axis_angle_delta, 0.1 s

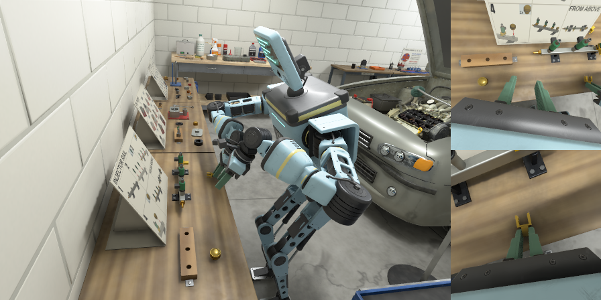R 414 -11 34, 45 -7 -89, -13 -99 1, 13. L 457 297 196, 48 -16 -86, -31 -95 0, 39. Base. Camera 630 1082 729, -20 -87 -45, -98 18 8

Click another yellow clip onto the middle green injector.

right position: 1.9 1.8 3.2; rotation: 0.00 0.00 1.00 2.0; gripper: 0.0
left position: 0.0 0.0 0.0
base: 0.0 0.0 0.0
